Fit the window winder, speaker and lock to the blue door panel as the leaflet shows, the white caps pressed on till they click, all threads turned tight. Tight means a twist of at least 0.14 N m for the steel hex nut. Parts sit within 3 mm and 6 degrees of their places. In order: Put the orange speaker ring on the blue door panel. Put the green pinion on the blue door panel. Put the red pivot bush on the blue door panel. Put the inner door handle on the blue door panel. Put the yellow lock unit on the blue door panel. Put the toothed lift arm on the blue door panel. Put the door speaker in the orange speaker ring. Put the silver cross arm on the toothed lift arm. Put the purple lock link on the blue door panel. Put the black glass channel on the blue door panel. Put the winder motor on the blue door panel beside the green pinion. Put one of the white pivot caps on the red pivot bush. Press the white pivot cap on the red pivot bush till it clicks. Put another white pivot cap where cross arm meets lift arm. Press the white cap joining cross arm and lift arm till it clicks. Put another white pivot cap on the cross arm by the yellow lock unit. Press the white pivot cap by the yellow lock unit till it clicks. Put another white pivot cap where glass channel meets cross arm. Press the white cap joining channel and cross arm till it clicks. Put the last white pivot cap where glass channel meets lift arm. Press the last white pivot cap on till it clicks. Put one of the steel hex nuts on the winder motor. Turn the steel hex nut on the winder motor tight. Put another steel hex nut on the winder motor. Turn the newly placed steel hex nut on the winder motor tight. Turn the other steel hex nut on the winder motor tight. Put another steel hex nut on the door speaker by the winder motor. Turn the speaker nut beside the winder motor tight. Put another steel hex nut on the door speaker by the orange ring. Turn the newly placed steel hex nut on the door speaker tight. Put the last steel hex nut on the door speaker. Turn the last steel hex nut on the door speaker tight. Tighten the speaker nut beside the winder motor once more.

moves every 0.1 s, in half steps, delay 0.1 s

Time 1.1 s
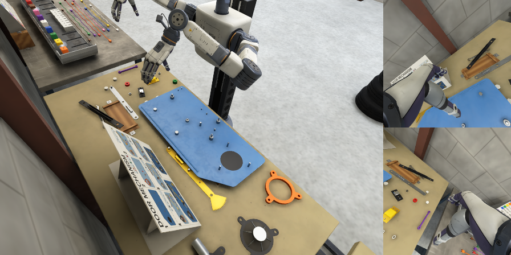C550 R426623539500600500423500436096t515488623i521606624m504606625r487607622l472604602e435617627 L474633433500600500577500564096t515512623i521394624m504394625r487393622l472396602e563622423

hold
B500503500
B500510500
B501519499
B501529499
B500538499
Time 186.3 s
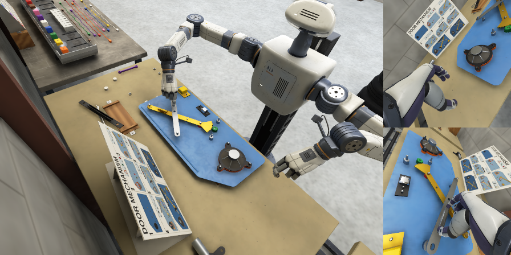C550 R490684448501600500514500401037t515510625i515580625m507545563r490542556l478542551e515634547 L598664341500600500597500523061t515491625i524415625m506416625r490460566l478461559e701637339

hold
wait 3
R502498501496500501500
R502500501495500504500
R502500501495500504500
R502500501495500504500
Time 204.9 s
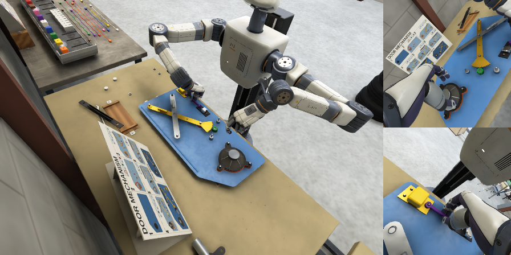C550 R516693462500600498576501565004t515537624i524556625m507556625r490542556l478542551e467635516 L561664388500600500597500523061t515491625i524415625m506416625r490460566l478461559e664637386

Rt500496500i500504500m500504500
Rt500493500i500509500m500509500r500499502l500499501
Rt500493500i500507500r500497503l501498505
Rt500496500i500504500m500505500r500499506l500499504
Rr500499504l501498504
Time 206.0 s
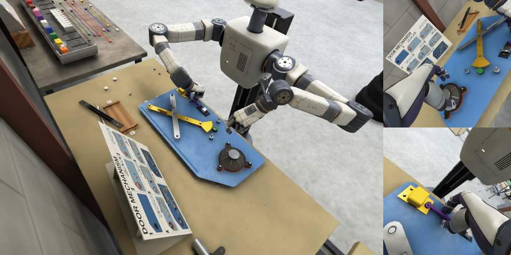C550 R516693462500600498576501565021t515529625i524564625m507565625r490540564l479539559e467635516 L561664388500600500597500523061t515491625i524415625m506416625r490460566l478461559e664637386

R500460500e501474502
R498442501e501464504
R498430501e502464501
R500424500e503462503
R500432500e504464501
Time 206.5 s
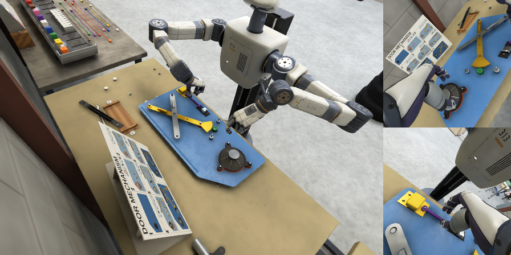C550 R516681462500600498576501565021t515529625i524564625m507565625r490540566l478539559e468628517 L561664388500600500597500523061t515491625i524415625m506416625r490460566l478461559e664637386

R500448500
R500466500
hold
hold
hold
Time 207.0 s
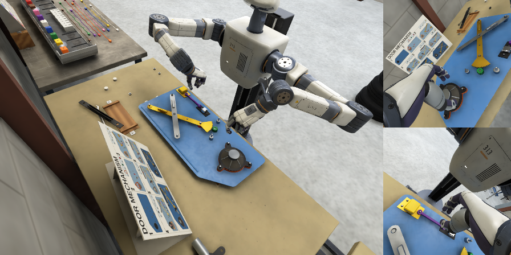C550 R516671462500600498576501565021t515529625i524564625m507565625r490540566l478539559e468624517 L561664388500600500597500523061t515491625i524415625m506416625r490460566l478461559e664637386

B500500501
B500496509
B500489523
B500481539
B499473553
B497468563
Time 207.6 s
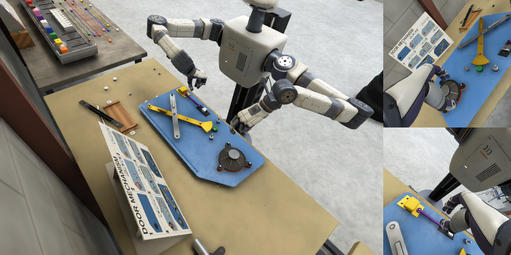C550 R517671460500600498570501571021t515529625i524564625m507565625r490540566l478539559e464624509 L568664390500600500595500531061t515491625i524415625m506416625r490460566l478461559e672637400

B496466568
B495466570
B493468566
B492472559
B493478547
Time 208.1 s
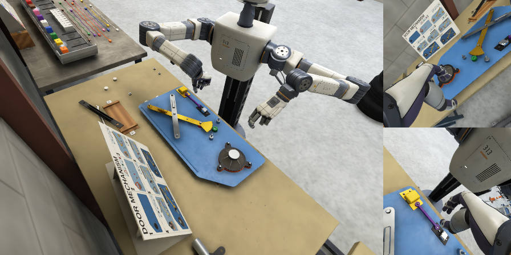C550 R522671457501600498550501586021t515529625i524564625m507565625r490540566l478539559e459624493 L589664402500600500584500554061t515491625i524415625m506416625r490460566l478461559e688637437

B495485533
B497493516
hold
hold
hold
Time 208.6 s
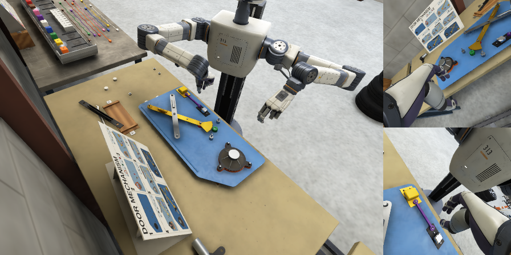C550 R525671457501600498543501590021t515529625i524564625m507565625r490540566l478539559e459624489 L596664408500600500580500560061t515491625i524415625m506416625r490460566l478461559e691637447

hold
hold
R482500497500512500500t500496500i500504500m499504500
R465502494500526500500
R438502489500544500500t500497500
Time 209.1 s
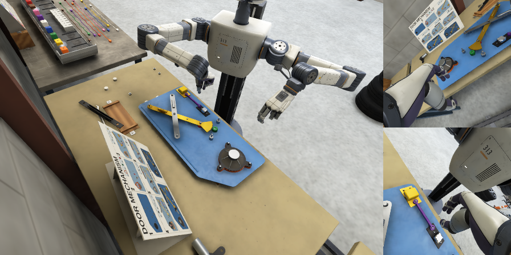C550 R522671457501600498550501586026t515526625i524567625m506568625r490540566l478539559e457624491 L596664408500600500580500560061t515491625i524415625m506416625r490460566l478461559e691637447

R421502488500558500500m500501500e446502571
R406502487500568500500e443504582
R401504484499572498500e447504587
R401504482499572498500
R401502482502572499500
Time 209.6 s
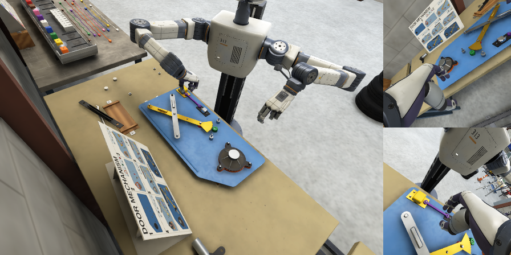C550 R500672453501600498588500547028t515525624i524568625m506569625r490540566l478539559e444626511 L595664408500600500580500560061t515491625i524415625m506416625r490460566l478461559e691638447

R403502483502572499500
R403504483500572500500e473500577
R404504485498572501500
R403502483500572500500
R403502483500572500500
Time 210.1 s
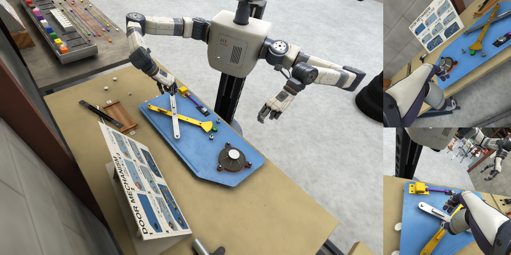C550 R476673449500600499599499486028t515525625i524568625m506569625r490540566l478539559e437627529 L595664408500600500580500560061t515491625i524415625m506416625r490460566l478461559e691637447

R401504482501572502500
R401504484499572502500e493498552
R401502484498572501500e496494547
R401500484498572501500
R403502483500572500500
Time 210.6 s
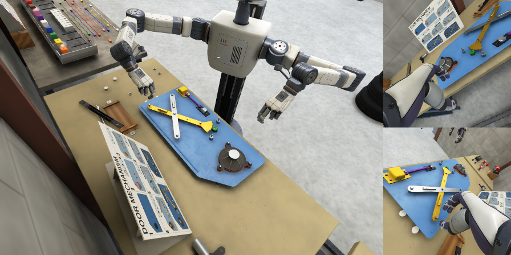C550 R451673445500600499572500431028t515525624i524568625m506569625r490540566l478539559e436628541 L595664408500600500580500560061t515491625i524415625m506416625r490460566l478461559e691638447

R401504484501572502500
R401504484501572502500
R403502483501572502500
R403502483500572500500e502488506
R403504483498572501500e502480493
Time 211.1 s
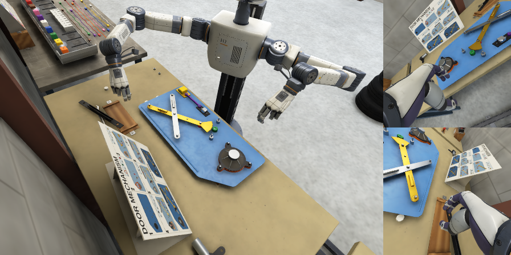C550 R429674442499600500525500403028t515525625i524568625m506569625r490540566l478539559e436627544 L595664408500600500580500560061t515491625i524415625m506416625r490460566l478461559e691637447

R402504481499572502500e502484487
R402502481501574502500e504488478
R405502483501572502500e504484465
R416510486501562502500
R433516487501550502500
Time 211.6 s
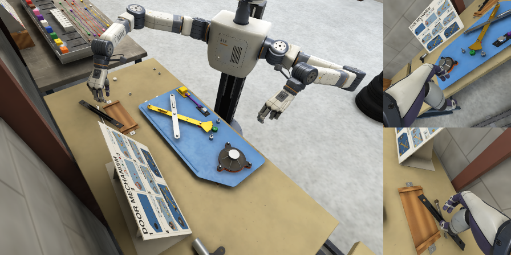C550 R403675437499600500460500408028t515525625i524568625m506569625r490540566l478539559e437623539 L595664408500600500580500560061t515491625i524415625m506416625r490460566l478461559e691637447

R457528490501532502500
R477536494501518502500
R491546498501508502500
R496554499
R500554500
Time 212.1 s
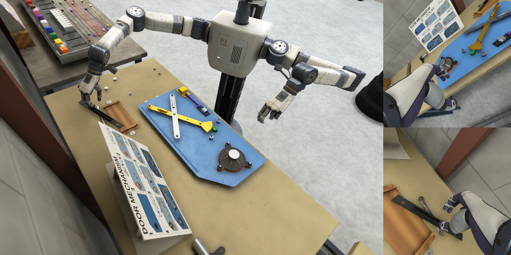C550 R397684436499600501446500416028t515525625i524568625m506569625r490540566l478539559e437626534 L595664408500600500580500560061t515491625i524415625m506416625r490460566l478461559e691637447

R500548500500500500500e500508494
R502530499e501502496
hold
hold
hold
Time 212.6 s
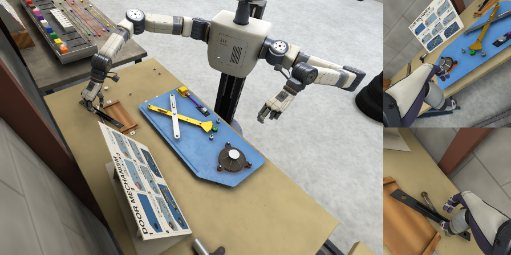C550 R397691436499600501446500416028t515525625i524568625m506569625r490540566l478539559e437627533 L595664408500600500580500560061t515491625i524415625m506416625r490460566l478461559e691637447

hold
R498514501
R498524501499500498500
R500530500
R500524500
R500522500
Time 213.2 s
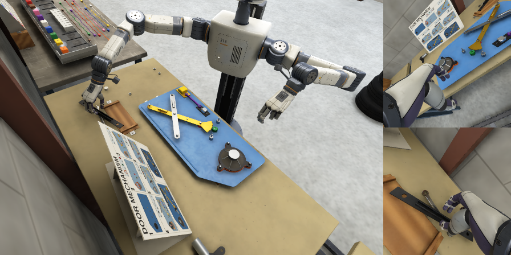C550 R397695436500600500446500416028t515525625i524568625m506569625r490540566l478539559e436629533 L595664408500600500580500560061t515491625i524415625m506416625r490460566l478461559e691637447

R500518500
R500512500
hold
hold
hold
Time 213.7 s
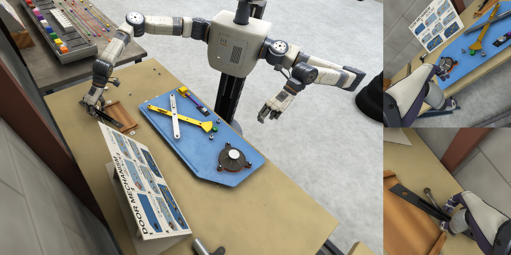C550 R397698436500600500446500416028t515525625i524568625m506568625r490540566l478539559e436630532 L595664408500600500580500560061t515491625i524415625m506416625r490460566l478461559e691637447

Rt500506500i500496500m500495500
hold
Rm500495500
Rt500505500i500496500m500495500
Rt500505500m500495500
Rt500505500i500496500m500495500
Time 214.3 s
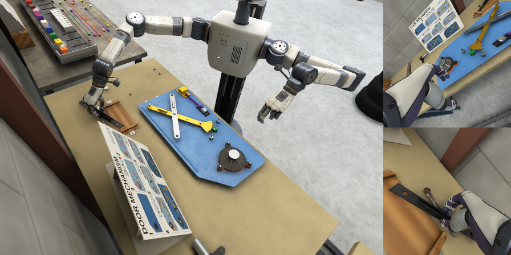C550 R397698436500600500446500416015t515532625i524562625m506561626r490540566l478539559e436630532 L596664408500600500580500560061t515491625i524415625m506416625r490460566l478461559e691637447

Rt500500499i500496501m500501500
Ri500496500
Ri500495500m500501499
Ri500494500
Ri500496500
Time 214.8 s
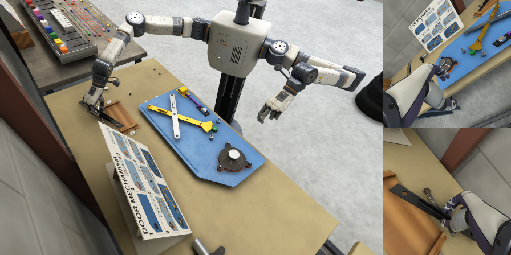C550 R397698436500600500446500416014t515531624i524557626m506562625r490540566l478539559e436630532 L596664408500600500580500560061t515491625i524415625m506416625r490460566l478461559e691637447

Rt501510498i499496498m500495499r500500499l500500499
Rt502520494i498493496m500491497r500500497l501500497
Rt503527490i497489494m499488495
Rt503524491i497487495m499491496r500500497
R500502500i497485494m499490495r500500497l501501497
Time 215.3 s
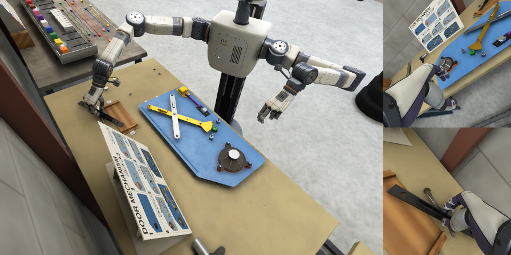C550 R397698436500600500446500416009t514534624i524558626m506559624r490540562l479539556e436630532 L596664408500600500580500560061t515491625i524415625m506416625r490460566l478461559e691637447

hold
Rt504523491r500500497
Rr500501497l500500498
hold
hold
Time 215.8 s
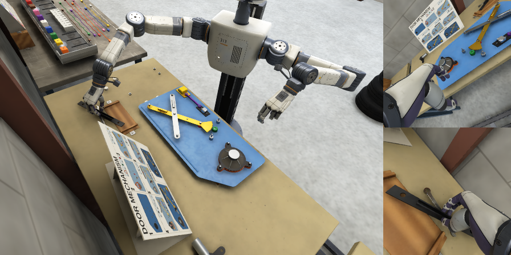C550 R397698436500600500445500416009t514534624i524558626m506558624r490540558l479540553e436630533 L596664408500600500580500560061t515491625i524415625m506416625r490460566l478461559e691637447

R500486500r500501498l500501498
R500468500
R499438498
R501416498t505523491r499501499l500501499
R505396496500496500500e504464507
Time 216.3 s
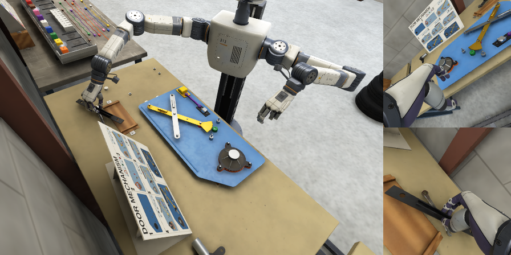C550 R397689436500600500446500416009t514534624i524558626m506559624r490541556l479541551e436627534 L595664408500600500580500560061t515491625i524415625m506416625r490460566l478461559e691637447

R506396494501492502500e506460500
R514414483502482506500
R525442473503472510500
R535470464503462511500
R540488459504456513500
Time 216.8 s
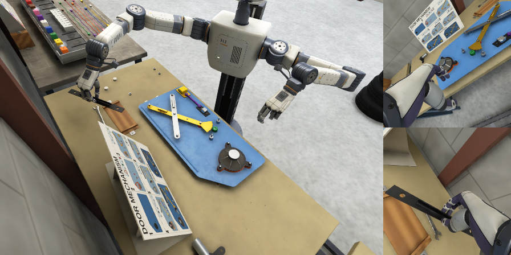C550 R402671430493600502465499406009t514534624i525558626m506559624r490542556l478542551e438621532 L595664408500600500580500560061t515491625i524415625m506416625r490460566l478461559e691638447

R543498456504452513500
R545500455504450513500
R545498455503450511500
R543498456503448510500e511506459
R543498456502450506500
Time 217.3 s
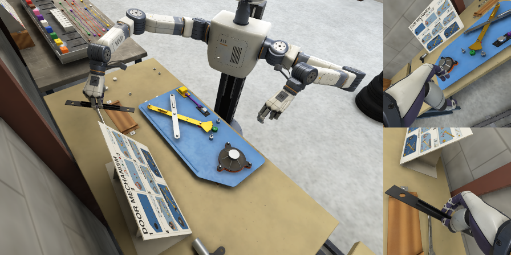C550 R411671420483599500503501400009t514534624i525558626m506559624r490542556l478542551e440623523 L595664408500600500580500560061t515491625i524415625m506416625r490460566l478461559e691638447

R543498456499450504500t505523491i496484494r500501500
R543498456499448502500
R543498456500448500500
R540502459500452500500
R536506462500456500500
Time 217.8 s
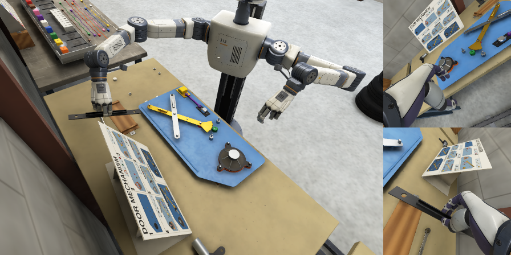C550 R422671409483598493544501410009t515534624i523557626m506558624r490543556l478542551e444628509 L595664408500600500580500560061t515491625i524415625m506416625r490460566l478461559e691637447

R525514473500468500500
R516522485500480500500
R506530494500492500500
R503534497500496500500
R502540499e499514498
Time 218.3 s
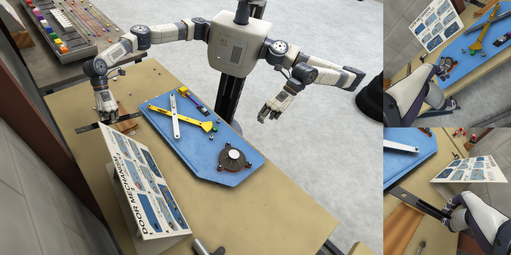C550 R426679405485598490559501419009t515534624i523557626m506558624r490543556l478542551e448633502 L595664408500600500580500560061t515491625i524415625m506416625r490460566l478461559e691637447

R502544499e499516502
R500544500e499518504
R501538502e498516499
R501524502
hold
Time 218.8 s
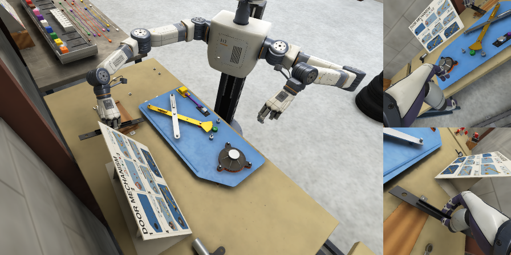C550 R426688405485598490559501419009t515534624i523557626m506558624r490543556l478542551e448637502 L595664408500600500580500560061t515491625i524415625m506416625r490460566l478461559e691637447

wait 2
R500496500
hold
R502500501499500498500
R505504503499500496500
R506506505499500496500
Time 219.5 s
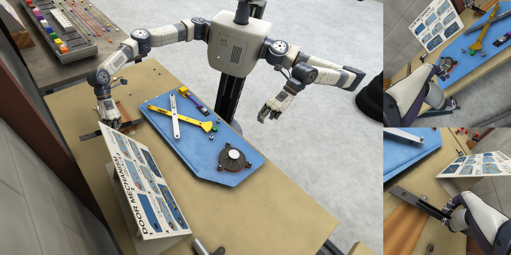C550 R426689405486598490559500419009t515534624i523557626m506558624r490543556l478542551e447637502 L595664408500600500580500560061t515491625i524415625m506416625r490460566l478461559e691637447

R506506506499500496500
R511504509499500496500
R517504514
R522504516
R524504518
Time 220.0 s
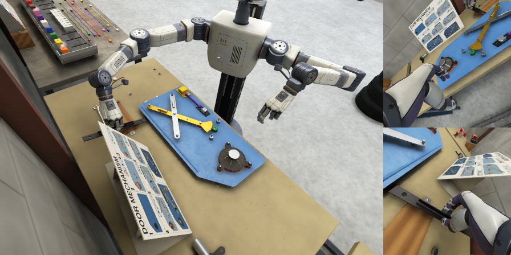C550 R429690407488599489559498419009t515534624i523557626m506558624r490543556l478542551e445638507 L595664408500600500580500560061t515491625i524415625m506416625r490460566l478461559e691637447

R522502518t503523491m500491496
R524502518
R524502518
R524502518
R524502518
